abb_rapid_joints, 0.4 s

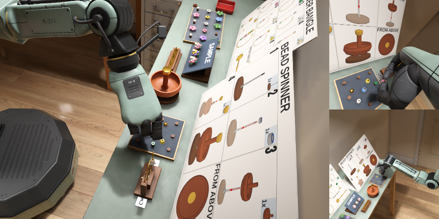R joints 19 22 85 -25 -81 54, 657 -265 82, 10 6 -99, 30 -95 -3, 1, tips 22 42 129, 25 69 131, 8 54 76, -14 51 67. Torso joints 692. Camera 641 -599 598, 9 60 -80, 100 -4 8
MoveAbsJ [18.6,22.2,85.4,-24.6,-81.2,54.2], vmax, fine, tool0;
g_MoveTo 0.8;
Set_thumb [22.3,41.5,128.8];
Set_index [24.8,68.9,130.6];
Set_middle [7.9,54.0,76.2];
Set_ring [-13.6,51.4,66.9];
Set_torso [691.8];

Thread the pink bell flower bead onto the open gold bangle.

MoveAbsJ [24.2,21.4,88.7,-12.4,-76.3,32.6], vmax, fine, tool0;
g_MoveTo 0.0;
Set_thumb [23.2,46.5,126.5];
Set_index [25.1,65.0,128.7];
Set_middle [7.9,53.2,76.8];
Set_ring [-13.6,51.4,66.8];
